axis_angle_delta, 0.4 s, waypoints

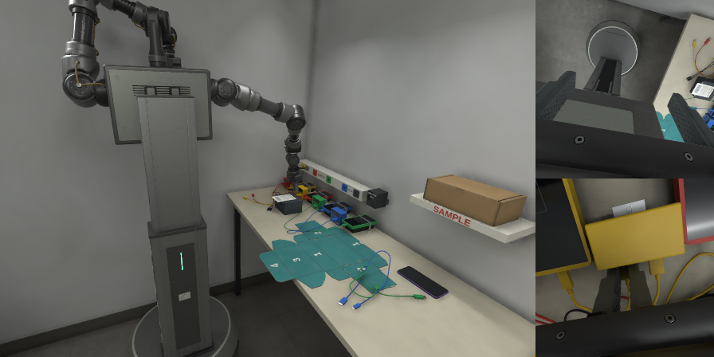R 199 -739 45, 0 -18 -98, -100 0 0, 11. L 260 -57 639, 0 0 -100, 0 -100 0, 110. Base. Camera -1141 95 653, 85 -41 -32, -42 -91 3

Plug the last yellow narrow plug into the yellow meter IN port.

right position: 0.0 -1.6 0.0; rotation: -1.00 0.09 0.00 2.1; gripper: 0.0
left position: 0.0 -0.1 0.0; rotation: 1.00 0.01 0.03 0.1
base: 0.0 0.0 0.0
